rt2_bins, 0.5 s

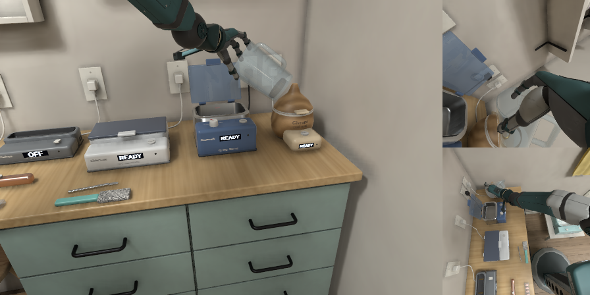R 642 590 1038, 52 31 -80, 44 71 56, 73, tips 15 1 126, 21 69 126, 5 109 125. Camera 455 -226 1198, 13 88 -46, 99 -17 -4

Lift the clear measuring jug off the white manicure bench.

0 121 84 123 159 181 98 99 129 128 128 128 128 128 127 129 128
